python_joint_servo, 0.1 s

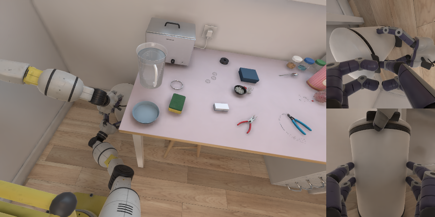R joints 49 -11 -82 39 117 79 30, 931 27 206, 96 -25 12, -25 -97 0, 179, tips 29 -103 236, 29 101 235, -29 105 235, -29 -104 235. L joints 114 8 -124 90 71 -59 76, 880 38 349, 47 6 -88, -85 28 -44, 0, tips 0 1 235, 29 -18 173, -29 -18 173, -29 18 173. Torso joints 180. Camera 246 -409 1333, 59 5 -81, 20 -97 9
right.servo_j([0.862, -0.188, -1.434, 0.688, 2.049, 1.370, 0.517])
right.gripper.move(0.179)
right.move_thumb(0.029, -0.103, 0.236)
right.move_index(0.029, 0.101, 0.235)
right.move_middle(-0.029, 0.105, 0.235)
right.move_ring(-0.029, -0.104, 0.235)
left.servo_j([1.993, 0.141, -2.167, 1.563, 1.247, -1.022, 1.321])
left.gripper.move(0.000)
left.move_thumb(0.000, 0.001, 0.235)
left.move_index(0.029, -0.018, 0.173)
left.move_middle(-0.029, -0.018, 0.173)
left.move_ring(-0.029, 0.018, 0.173)
torso.move(0.180)

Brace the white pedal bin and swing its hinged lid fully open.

right.servo_j([0.862, -0.190, -1.435, 0.682, 2.049, 1.367, 0.519])
right.gripper.move(0.164)
right.move_index(0.029, 0.095, 0.236)
right.move_middle(-0.029, 0.095, 0.237)
right.move_ring(-0.029, -0.095, 0.237)
left.servo_j([2.034, 0.151, -2.151, 1.589, 1.252, -1.044, 1.335])
left.move_thumb(0.000, 0.001, 0.234)
left.move_index(0.029, -0.018, 0.174)
torso.move(0.182)
